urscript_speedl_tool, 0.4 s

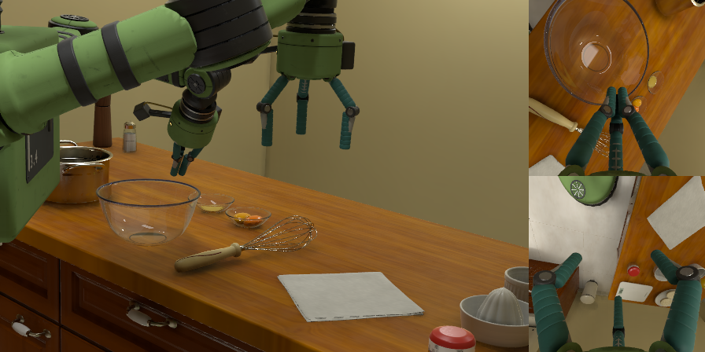R 63 225 1110, 0 100 0, -3 0 100, 102. L -145 380 1580, -25 84 48, -38 -54 75, 5. Camera 1433, 1 24 97, 100 -5 0

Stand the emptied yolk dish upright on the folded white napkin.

speedl(in_tool([0.000, 0.000, 0.000, 0.00, 0.00, 0.00]), a=5) # right
rq_move(0) # right
speedl(in_tool([-0.159, -0.006, 0.004, 0.00, -0.05, 0.09]), a=5) # left
rq_move(180) # left
